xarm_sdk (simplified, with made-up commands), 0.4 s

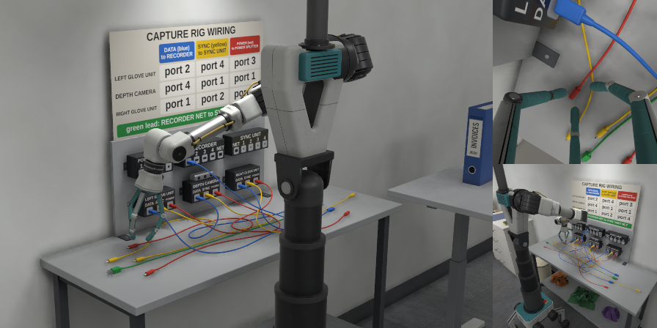R 549 125 42, 14 23 -96, -99 3 -13, 40, tips 0 -21 200, 33 16 203, -18 11 199. Base. Camera -1193 1428 843, 68 -69 -26, -71 -70 1
arm.set_servo_cartesian([549.0, 124.7, 42.2, -172.1, 13.4, -89.8])
arm.set_gripper_position(195)
arm.move_thumb(0.0, -21.4, 199.6)
arm.move_index(33.0, 16.4, 202.7)
arm.move_middle(-18.4, 10.7, 199.3)
base.move(0.0, 0.0, 0.0)

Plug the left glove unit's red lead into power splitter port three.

arm.set_servo_cartesian([548.6, 124.4, 47.0, -172.2, 13.4, -89.8])
arm.set_gripper_position(149)
arm.move_thumb(0.0, -21.3, 199.6)
arm.move_index(19.3, 10.8, 199.4)
arm.move_middle(-18.1, 10.9, 199.5)
base.move(0.1, 0.1, 0.0)
